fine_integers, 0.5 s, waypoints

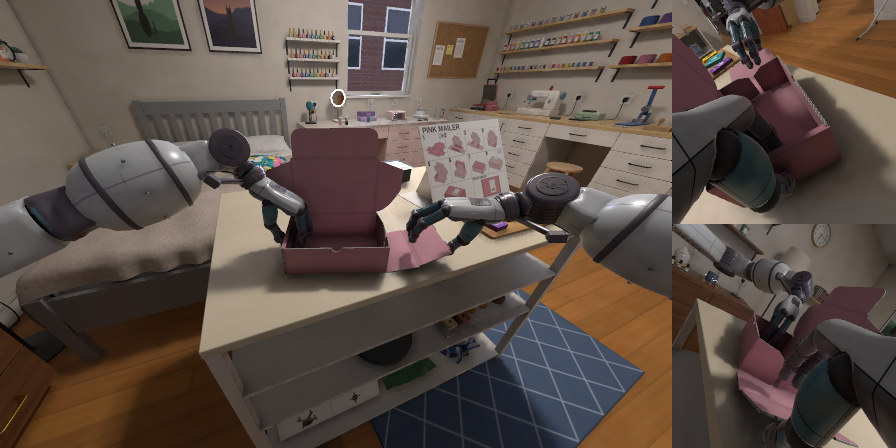R 735 -214 850, 9 51 -86, 15 84 52, 58, tips 21 18 153, 30 96 154, 6 96 154. L 748 132 836, -10 0 -100, -4 100 0, 3, tips 22 -50 151, 29 -73 153, 6 -73 152. Base. Head 1 32. Camera 287 2 1182, 85 2 -53, 2 -100 0
73458,-21374,84987,2680,29730,8319,5821,2078,1754,15306,2970,9599,15440,576,9630,15429,74761,13181,83598,657,-30413,-7,326,2193,-4958,15055,2869,-7303,15279,641,-7344,15243,0,0,0,196,5582

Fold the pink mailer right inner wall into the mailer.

73336,-15357,91197,2781,30833,4299,5598,2174,1939,15305,2966,9532,15460,577,9559,15444,74399,13165,81941,643,-31403,29,0,2568,-7583,13881,2921,-5512,14543,663,-6563,14958,8,-11,0,211,5587
